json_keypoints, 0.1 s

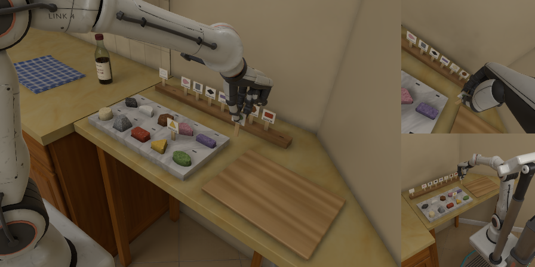R 658 -131 137, 8 0 -100, 100 -4 8, 0, tips 21 56 176, 34 77 178, 9 77 178, -14 60 80, -31 59 72. Base. Camera -27 -471 604, 67 46 -58, 59 -80 4
{"arm": {"points": [647.9, -130.8, 256.7, 647.7, -130.9, 136.3, 667.6, -131.7, 137.9], "thumb": [21.1, 55.9, 176.2], "index": [33.6, 76.9, 177.8], "middle": [8.5, 76.6, 178.0], "ring": [-14.4, 60.0, 80.0], "little": [-31.0, 59.1, 72.4]}, "base": [0.0, 0.0, 0.000]}

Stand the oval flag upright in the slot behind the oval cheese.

{"arm": {"points": [608.1, -101.8, 257.0, 606.9, -102.3, 136.6, 626.8, -103.0, 138.0], "thumb": [22.0, 65.8, 173.1], "index": [32.7, 72.4, 176.1], "middle": [8.2, 72.5, 176.0], "ring": [-14.4, 61.5, 79.2], "little": [-30.3, 58.6, 72.8]}, "base": [-0.1, -0.1, 0.000]}
